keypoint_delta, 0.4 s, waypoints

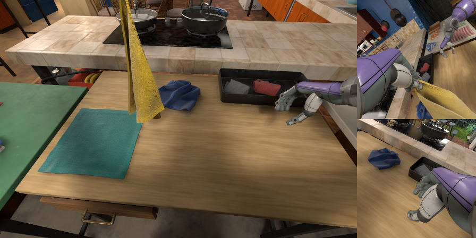R 312 334 313, -30 95 -3, -11 0 99, 41, tips 15 19 124, 21 75 125, 4 75 125, -13 75 121. L -100 54 372, 23 97 8, -92 25 -30, 0, tips 15 -41 126, 21 -54 127, 4 -51 127, -13 -47 122. Base. Head 0 49. Camera 1306, 0 75 66, 100 0 0

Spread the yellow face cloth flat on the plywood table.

R497500500504500500504500500t500500500m500501500r500500500 L499500501t503471489i499516494m501510495 B494470500 E500500
